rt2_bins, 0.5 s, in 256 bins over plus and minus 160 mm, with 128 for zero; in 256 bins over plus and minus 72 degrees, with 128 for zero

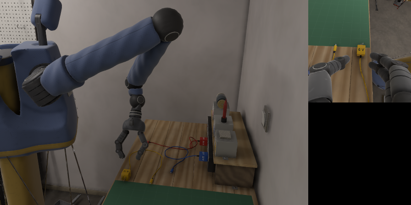R 420 -268 93, -22 -51 -83, -91 41 0, 55, tips 0 -39 177, 15 38 178, -15 38 178. Base. Camera 276 -1397 764, 21 92 -34, 98 -22 1

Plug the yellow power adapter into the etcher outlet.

0 122 123 119 128 128 126 162 128 128 128 128 128 128 128 128 128 128 128 128
